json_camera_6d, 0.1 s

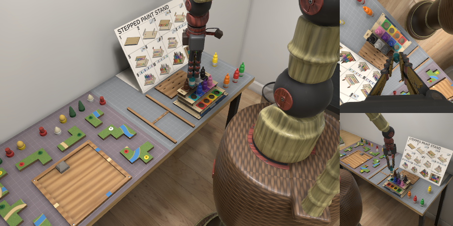R 89 -163 1179, -1 69 72, 5 72 -69, 17. Base. Camera 1722, 0 -69 -72
{"arm": {"position": [0.089, -0.163, 1.179], "rotation": [0.999, -0.026, 0.043, 0.049, 0.720, -0.692], "gripper": 0.017}, "base": [0.000, 0.000, 0.000]}

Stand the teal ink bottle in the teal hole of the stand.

{"arm": {"position": [0.100, -0.133, 1.208], "rotation": [0.999, -0.032, 0.037, 0.049, 0.721, -0.691], "gripper": 0.014}, "base": [0.000, 0.000, 0.000]}
